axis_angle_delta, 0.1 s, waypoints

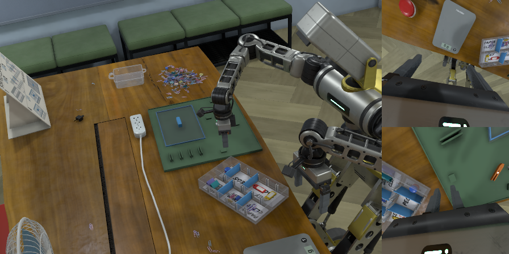R 393 -304 74, 0 1 -100, -35 -94 -1, 25. L 397 282 280, 0 0 -100, 0 -100 0, 110. Base. Camera 979 1120 1238, -25 -78 -57, -92 37 -10

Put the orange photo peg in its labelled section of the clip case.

right position: -2.8 -7.2 -0.6; rotation: -0.02 -0.01 -1.00 12.6
left position: 0.0 -0.1 0.0
base: -0.1 0.0 0.0
